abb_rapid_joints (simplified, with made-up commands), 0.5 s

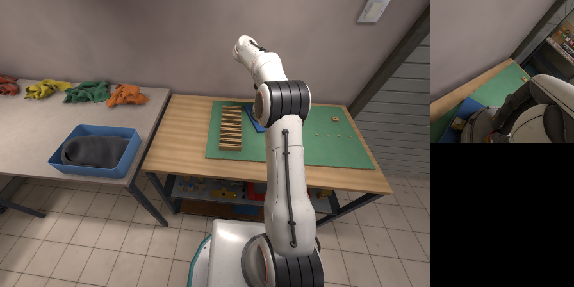R joints -9 45 59 -67 92 68, 789 -25 904, 0 -3 -100, 23 -97 3, 5, tips 24 56 174, 33 81 177, 9 83 177, -14 57 87, -30 56 78. Torso joints 406. Base. Head 5 52. Camera 17 163 1466, 61 5 -79, 9 -100 0
MoveAbsJ [-8.9,44.5,59.0,-66.8,91.6,67.8], v10, fine, tool0;
g_MoveTo 5.1;
Set_thumb [23.7,55.9,173.9];
Set_index [33.1,81.3,177.3];
Set_middle [9.1,83.3,177.3];
Set_ring [-13.7,56.7,86.7];
Set_little [-30.2,56.1,78.3];
Set_torso [406.0];
Set_base [0.0,0.0,0.0];
Set_head [5.0,51.9];

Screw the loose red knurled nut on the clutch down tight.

MoveAbsJ [-8.9,44.7,59.3,-66.7,91.6,67.9], v20, fine, tool0;
g_MoveTo 31.9;
Set_thumb [19.1,35.0,178.2];
Set_index [33.6,89.0,178.3];
Set_middle [9.1,88.8,178.0];
Set_ring [-13.9,57.1,93.6];
Set_little [-29.6,55.7,83.3];
Set_base [-0.2,0.0,0.0];
Set_head [4.8,51.9];
